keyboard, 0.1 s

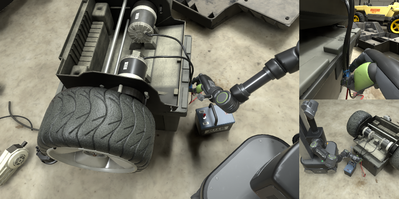R 94 886 533, -62 76 21, 16 -13 98, 8, tips 16 33 113, 19 64 112, 7 51 61, -12 48 55, -26 45 51. Camera 1119, -9 88 47, 99 10 0

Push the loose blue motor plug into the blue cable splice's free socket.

> x8
